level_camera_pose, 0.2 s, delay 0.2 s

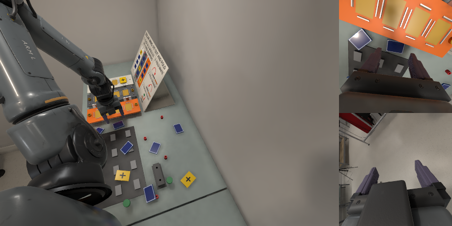R -465 514 -502, -68 59 -44, -13 49 86, 94. L -275 612 455, 0 100 0, 88 0 47, 67. Base. Head 72 52. Camera 1463, 0 78 62, 100 0 0
R384628125432559456487549586094 L431653364500600500588500547067 B500500500 E500500

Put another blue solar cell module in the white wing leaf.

L431656363500600500588500547067
